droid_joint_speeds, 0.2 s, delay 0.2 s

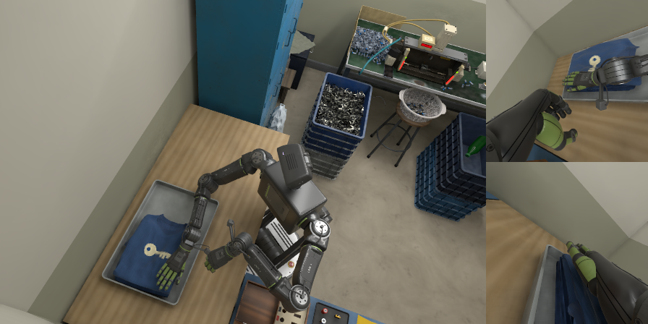R joints 53 21 -61 81 23 -40 35, 644 -10 837, 38 19 -90, 80 42 43, 30, tips 56 103 75, 27 143 97, 4 154 102, -18 145 98, -40 123 85. L joints 98 36 -78 113 72 -87 62, 468 75 1035, -5 2 -100, -97 25 5, 30, tips 15 -24 124, 21 -70 126, 4 -69 125, -13 -70 122, -28 -72 109. Torso joints 369. Base. Camera 705 406 2490, -35 -41 -84, -84 54 9

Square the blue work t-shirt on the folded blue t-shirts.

[-0.20, 0.64, 0.01, 0.80, 0.03, -0.09, 0.18, 0.69, 0.000, 0.000, 0.000, 0.000, 0.000, 0.000, 0.000, 0.000, 0.000, 0.000, 0.000, 0.000, 0.000, 0.000, 0.000, 0.00, 0.00, 0.00, -0.01, 0.00, 0.01, -0.01, 0.69, 0.000, 0.000, 0.000, 0.000, 0.000, 0.000, 0.000, 0.000, 0.000, 0.000, 0.000, 0.000, 0.000, 0.000, 0.000, 0.000, 0.000, 0.000, 0.00]
